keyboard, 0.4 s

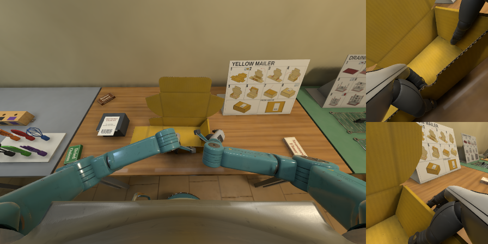R 133 560 310, -28 82 50, 88 0 48, 46, tips 17 7 126, 21 88 129, 4 50 124. L -32 573 235, 1 97 -24, -1 -24 -97, 0, tips 15 -36 124, 21 -48 123, 5 -49 122. Base. Head 0 55. Camera 593, 0 82 58, 100 0 0

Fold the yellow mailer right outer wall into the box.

R> a1 f5 l2 z3 thumb 4 -1 0 index 0 4 -1 middle 0 1 0
